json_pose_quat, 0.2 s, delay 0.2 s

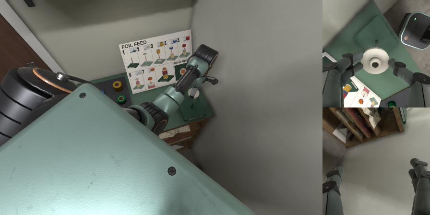R 165 -185 27, 77 36 -52, 57 -2 82, 126, tips 0 -75 146, 12 74 147, -12 74 147. L 552 189 175, 0 0 -100, -97 -26 0, 48, tips 0 31 145, 12 -33 146, -12 -33 147. Base. Head 39 61. Camera 102 41 822, 37 30 -88, 63 -78 0
{"right": {"position": [0.165, -0.185, 0.027], "rotation": [0.206, 0.562, 0.667, 0.443], "gripper": 0.126, "thumb": [0.000, -0.075, 0.146], "index": [0.012, 0.074, 0.147], "middle": [-0.012, 0.074, 0.147]}, "left": {"position": [0.552, 0.189, 0.175], "rotation": [0.002, 0.793, -0.610, 0.001], "gripper": 0.048, "thumb": [0.000, 0.031, 0.145], "index": [0.012, -0.033, 0.146], "middle": [-0.012, -0.033, 0.147]}, "base": [0.000, 0.000, 0.000], "head": [0.680, 1.070]}

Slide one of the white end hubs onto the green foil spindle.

{"right": {"rotation": [0.207, 0.561, 0.667, 0.443]}, "left": {"position": [0.553, 0.173, 0.152], "rotation": [0.001, 0.793, -0.610, 0.001], "gripper": 0.033, "thumb": [0.000, 0.023, 0.143], "index": [0.012, -0.027, 0.146], "middle": [-0.012, -0.026, 0.146]}}
